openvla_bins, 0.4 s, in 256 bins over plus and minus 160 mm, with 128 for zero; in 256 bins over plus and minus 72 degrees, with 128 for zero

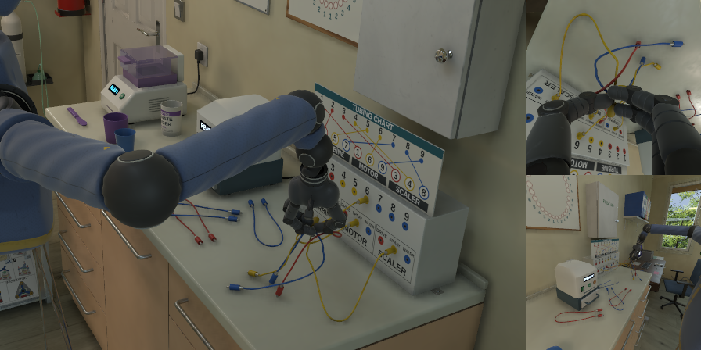R 116 125 1668, 4 67 74, -97 -15 19, 0, tips 0 -13 160, 15 1 159, -15 12 161. Base. Camera 1909, 5 -90 -44

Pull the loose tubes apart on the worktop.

129 126 132 141 131 126 0 128 122 133 128 133 131 128 133 131 128 128 128
